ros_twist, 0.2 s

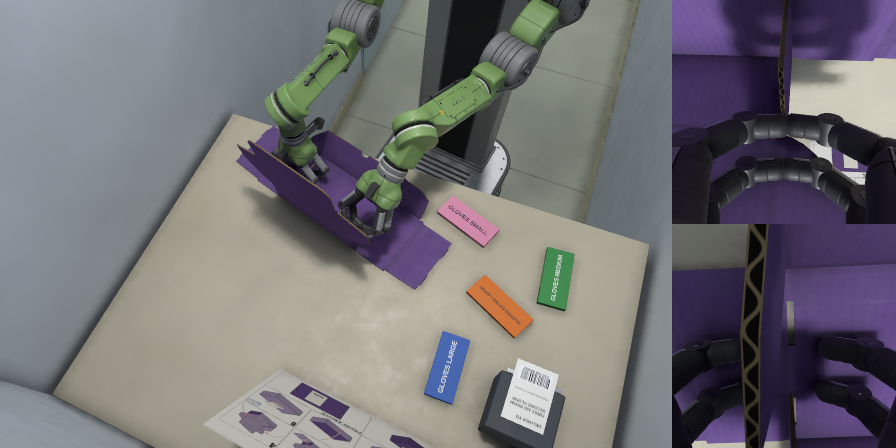R 538 -165 0, 1 0 -100, 15 99 1, 48, tips 18 -32 130, 18 32 130, -18 31 130, -18 -32 130. L 647 60 91, 66 -17 -73, 19 98 -6, 0, tips 19 7 129, 18 -3 129, -18 -5 129, -18 5 130. Base. Camera 1049 354 1080, -35 -30 -88, -54 84 -7

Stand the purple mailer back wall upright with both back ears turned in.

right_twist: {linear: {x: 0.000, y: 0.000, z: 0.000}, angular: {x: 0.00, y: 0.00, z: 0.00}}
right_gripper: {position: 0.049}
right_thumb: {thumb_x: 0.000, thumb_y: 0.000, thumb_z: 0.000}
right_index: {index_x: 0.000, index_y: 0.000, index_z: 0.000}
right_middle: {middle_x: 0.000, middle_y: 0.000, middle_z: 0.000}
right_ring: {ring_x: 0.000, ring_y: -0.005, ring_z: 0.003}
left_twist: {linear: {x: -0.054, y: 0.002, z: -0.024}, angular: {x: -0.01, y: -0.10, z: 0.00}}
left_gripper: {position: 0.000}
left_thumb: {thumb_x: 0.001, thumb_y: -0.005, thumb_z: 0.002}
left_index: {index_x: 0.000, index_y: 0.000, index_z: 0.000}
left_middle: {middle_x: 0.000, middle_y: 0.005, middle_z: 0.000}
left_ring: {ring_x: 0.000, ring_y: 0.000, ring_z: 0.000}
cmd_vel: {linear: {x: 0.000, y: 0.000}, angular: {z: 0.00}}
